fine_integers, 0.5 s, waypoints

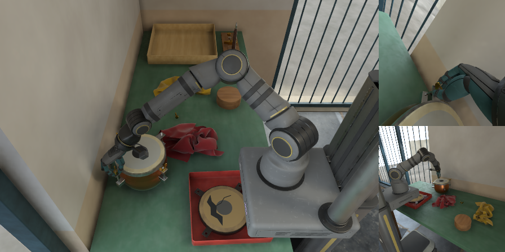R 596 -11 157, 0 0 -100, 94 35 0, 9, tips 13 28 105, 18 49 105, 3 50 105. Base. Camera 339 523 945, 1 -69 -73, -100 -2 0
59555,-1077,15676,-17929,-25786,-37,886,1341,2818,10472,1789,4925,10518,302,5003,10483,0,0,0

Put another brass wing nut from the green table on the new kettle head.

59553,-1112,15636,-17990,-25740,-35,1522,1340,2518,10474,1793,5269,10523,303,5306,10485,5,16,-1
